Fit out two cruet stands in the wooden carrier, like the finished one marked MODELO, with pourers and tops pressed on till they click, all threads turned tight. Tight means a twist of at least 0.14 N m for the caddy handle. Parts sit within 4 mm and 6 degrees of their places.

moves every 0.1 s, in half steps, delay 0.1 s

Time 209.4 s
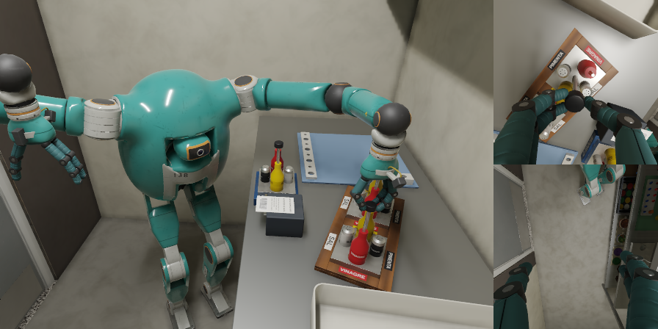C531 R387601408500600499600500498126t500425646i512574647m488574647e325569441 L578628414500600501401500488020t500519645i512482646m488482646e571584487

L500502500500590500500
L500502500500590500500
L500504500500586500500
L500504500500576502500
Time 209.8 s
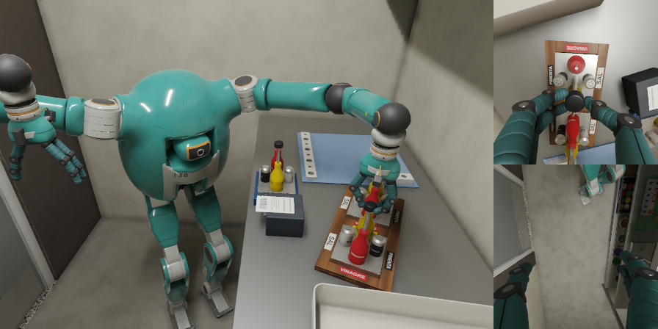C531 R387601408500600499600500498126t500425646i512574647m488574647e325569441 L578628415500600501414499551020t500519645i512482646m488483646e571585487

L500502500500560502500
L500502500500540500500t500482492i500514495m500514495
L500504500500522500500t500491497i500507498m500507498
L500502500500510500500t500501500i500500501m500499500
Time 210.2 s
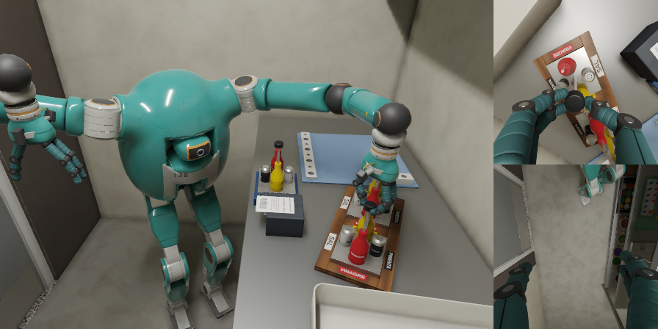C531 R387601408500600499600500498126t500425646i512574647m488574647e325569441 L578628415499600501445499583020t500519645i512482646m488483646e571585487

Lt500502500i500498500m500498500
Lt500502500i500497500m500497500
Lt500503500i500496500m500496500
Lt500504500i500495500m500495500
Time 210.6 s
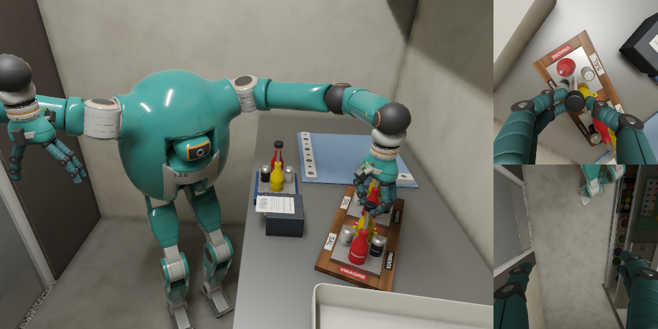C531 R387601407500600499600500498126t500425646i512574647m488574647e325569441 L578629415499600501449499586025t500522645i512479647m488480646e571585487

Li500497500
L500500500500494500500
L500500498500474500500t500501500
L500500498500448500500
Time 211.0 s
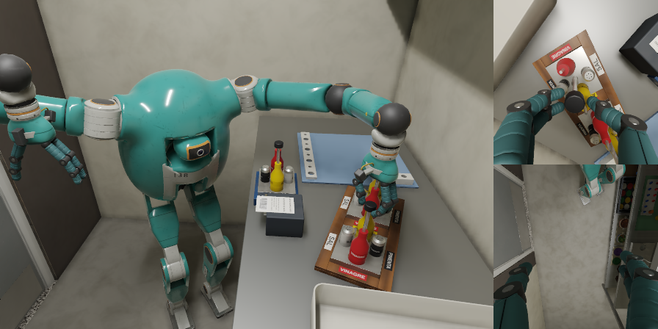C531 R387601407500600499600500498126t500425646i512574647m488574647e325569441 L578629415499600501447499585033t500525645i512475647m488476647e571585487

L500500500500418500500
L500500500502394500500
L500500500502382500500
L500500498500380500500
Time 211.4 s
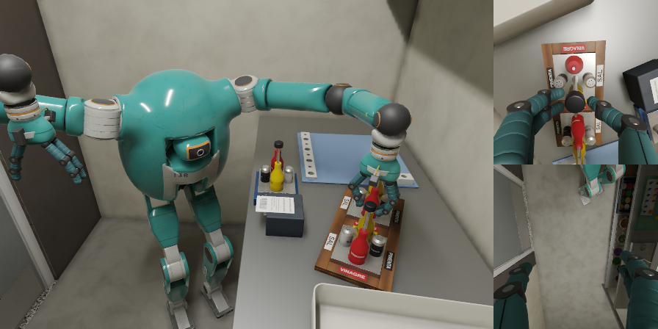C531 R387601408500600499600500498126t500425646i512574647m488574647e325569441 L578629414499600501410499544033t500526645i512475647m488475647e571585487

L500500498500380500500
L500500500500380500500
L500500500502380498500
L502500500502380498500
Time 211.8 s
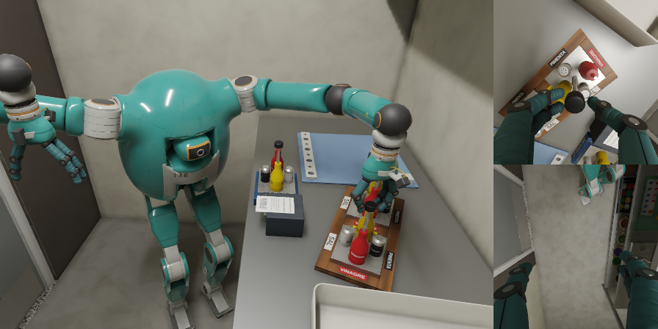C531 R387601407500600499600500498126t500425646i512574647m488574647e325569441 L578629414499600501409499458033t500526645i512475647m488475647e571585487

L502500498500380500500
L502500498500380500500
L500500500500380500500
L500500500500380500500
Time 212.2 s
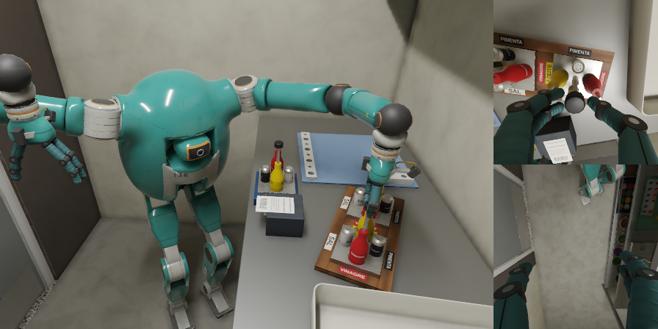C531 R387601407500600499600500498126t500425646i512574647m488574647e325569441 L578629414499600501476501403033t500526645i512475647m488475647e571585486

L502500500502380500500
L502500500502380500500
L500500500502380498500
L500500502500380498500e502492504
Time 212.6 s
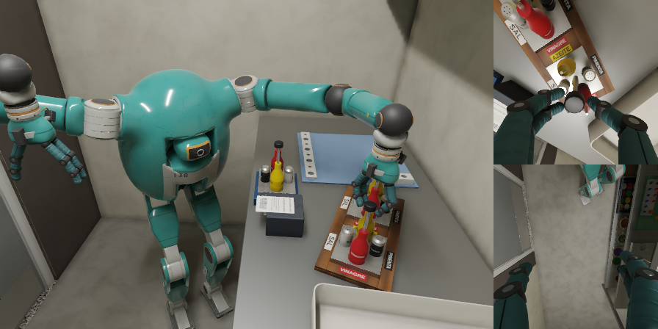C531 R387601407500600499600500498126t500425646i512574647m488574647e325569441 L579629414499600501560501420033t500526645i512475647m488475647e570585486

L500500502500382500500
L500500502500380500500
L500500500500380500500
L500500500500384500500
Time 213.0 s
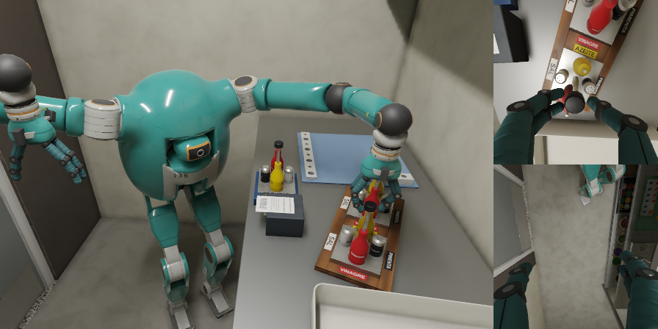C531 R387601408500600499600500498126t500425646i512574647m488574647e325570440 L579629414499600501600501496033t500526645i512475647m488475647e571584487

L500500502500402500500
L500500502500424500500
L500500500500454500500
L500500500500478500500
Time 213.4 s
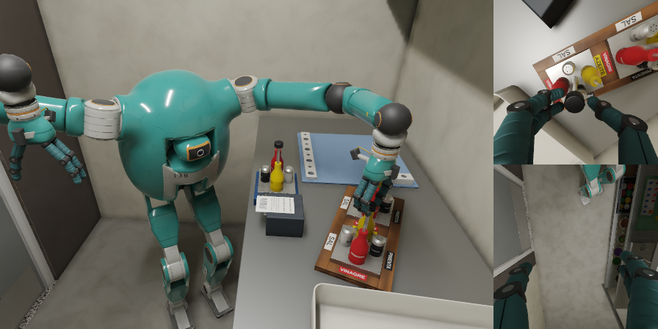C531 R387601407500600499600500498126t500425646i512574647m488574647e325570440 L579629414499600500578500563033t500526645i512475647m488475647e571584487

L500500500500492500500
hold
hold
Lt500495500i500505500m500505500
L500498500
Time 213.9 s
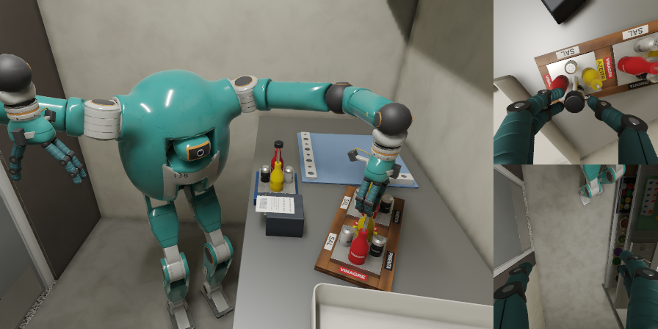C531 R387601407500600499600500498126t500425646i512574647m488574647e325570440 L579629414499600500571500571033t500526645i512475647m488475647e571584487

L498496500t500495500i500505500m500505500
Lt500495500i500505500m500505500
L500498500t500499500i500506500m500505500
Li500501500m500501500
L500502500500502500500t500491497i500506498m500506498
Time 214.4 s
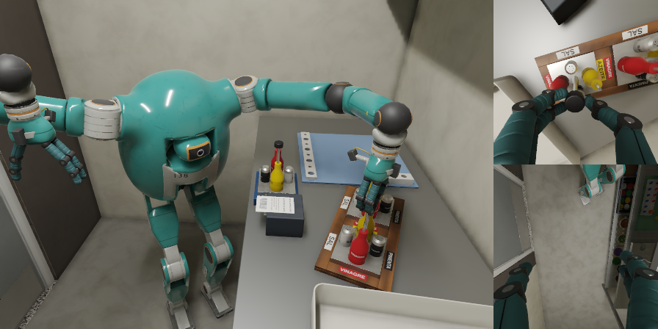C531 R387601407500600499600500498126t500425646i512574647m488574647e325570440 L579628414499600500571500571023t500521646i512481647m488481647e571584487

Lt500483493i500511495m500511495
L500504500500506500500t500479491i500515494m500515494
L500504500500524500500
L500504498500546500500i500515495
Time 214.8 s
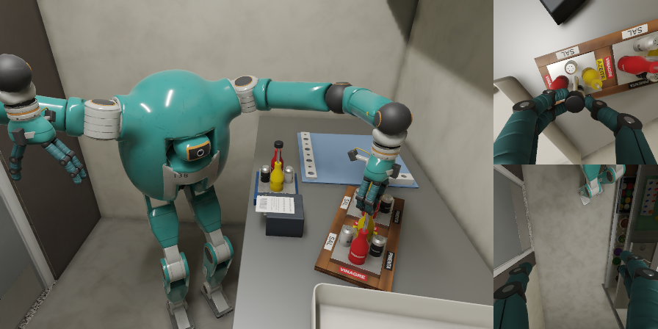C531 R387601408500600499600500498126t500425646i512574647m488574647e325570440 L579629414499600500572500569020t500519645i512482646m488482646e571584487

L500504498500568500500
L500502498500584500500
L500504498500590500500
L500504498500590500500
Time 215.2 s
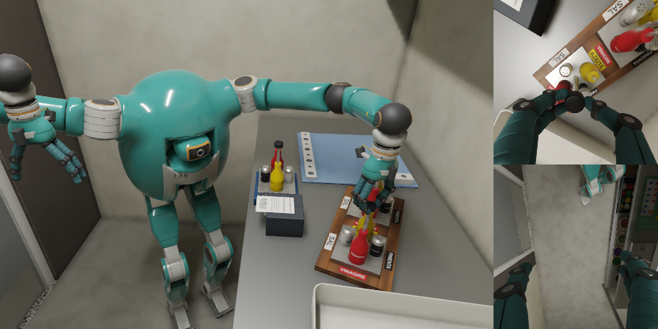C531 R387601408500600499600500498126t500425646i512574647m488574647e325570440 L579629414499600500595501530020t500519645i512482646m488482646e571584487

L500502498500590500500
L500502498500590500500
L500504498500590500500
L500504498500590500500
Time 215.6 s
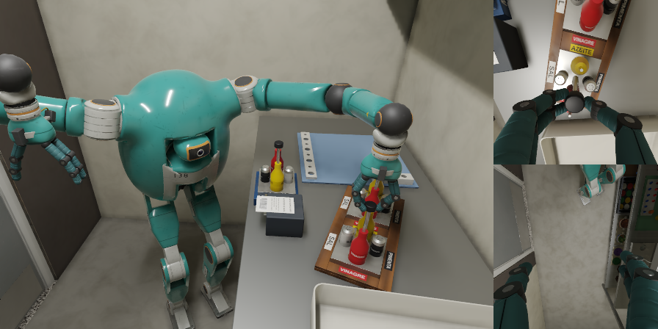C531 R387601408500600499600500498126t500425646i512574647m488574647e325570440 L579629414499600501593501464020t500519645i512482646m488482646e571585487

L500502500500590500500
L500502500500590500500
L500502500500590500500
L498502500500590500500
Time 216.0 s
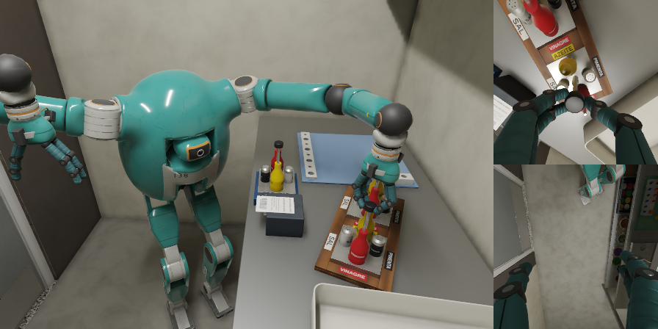C531 R387601407500600499600500498126t500425646i512574647m488574647e325570440 L579629414499600501551501414020t500519645i512482646m488482646e571585486

L498502500500590500500
L500504500500590500500
L500504500500590500500
L500502500500590500500
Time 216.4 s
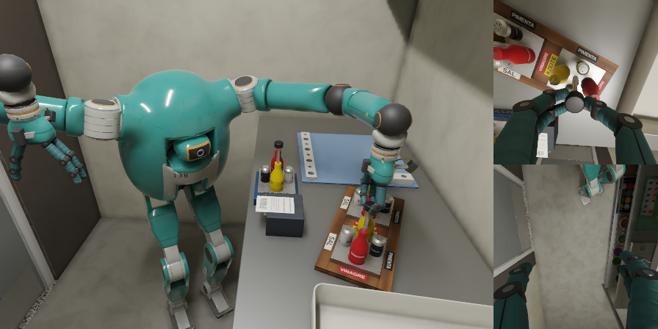C531 R387601407500600499600500498126t500425646i512574647m488574647e325570440 L578629414499600501487501401020t500519645i512482646m488482646e571585486

L500502500500590502500
L500502500500590502500
L500502502498590500500
L500502502498590500500
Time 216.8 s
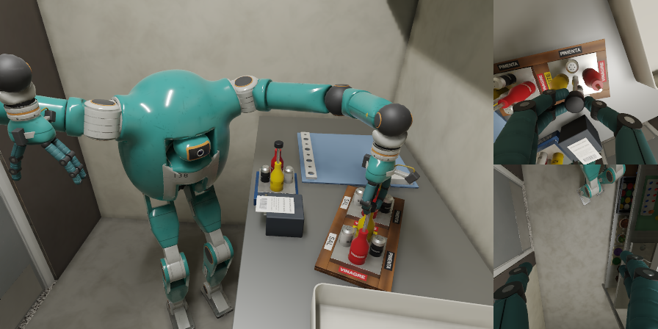C531 R387601408500600499600500498126t500425646i512574647m488574647e325570440 L578629414499600501428500430020t500519645i512482646m488482646e571585486

L500502502500590500500
L500502500500590500500
L500502500500590502500
L500502502500590502500
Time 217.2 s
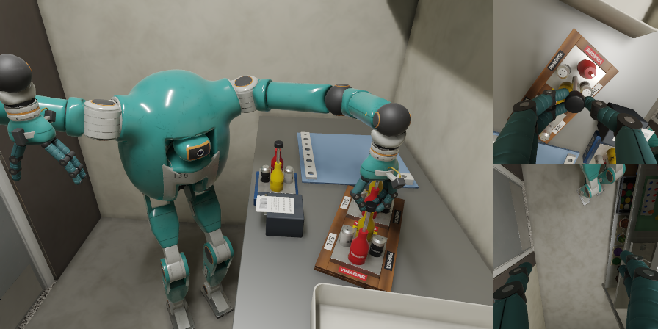C531 R387601407500600499600500498126t500425646i512574647m488574647e325570440 L578629414500600501401500489020t500519645i512482646m488482646e571586487

L500502502500590500500
L502502500500590500500
L502502500500584502500
L502502500500576502500
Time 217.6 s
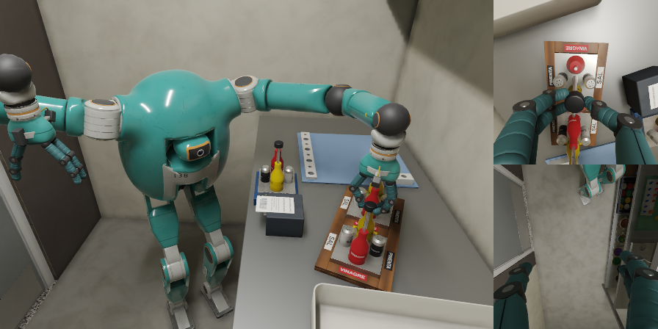C531 R387601408500600499600500498126t500425646i512574647m488574647e325570440 L578629414500600501415499553020t500519645i512482646m488482646e571586487

L502502500500558500500
L500502500500538500500t500483493i500514495m500513496
L500502500500520500500t500492497i500506498m500506498
Lt500501500i500499500m500499500
